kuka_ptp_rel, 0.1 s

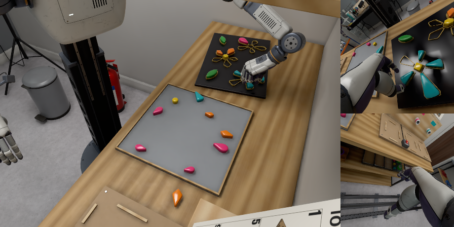R joints 81 125 -147 141 -15 -27 75, 190 -370 85, 0 0 -100, 100 0 0, 96, tips 15 -12 123, 21 106 124, 4 106 125, -13 107 122, -28 104 102. L joints 48 62 -67 59 104 -96 -139, 417 496 52, -1 3 -100, 66 75 1, 20, tips 15 -22 124, 15 -71 126, 7 -44 73, -10 -41 64, -21 -39 59. Torso joints 783. Base. Camera 876 -247 724, -56 40 -73, 60 80 -2

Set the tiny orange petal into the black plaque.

L: PTP_REL {A1 -1.13, A2 1.23, A3 0.87, A4 3.20, A5 1.58, A6 2.56, A7 4.78}
L: GRIP(15.1)
L: SET_thumb({thumb_x 0.0, thumb_y 4.0, thumb_z 1.0})
L: SET_index({index_x 0.0, index_y -4.7, index_z 1.0})
L: SET_middle({middle_x 0.0, middle_y -0.6, middle_z 1.2})
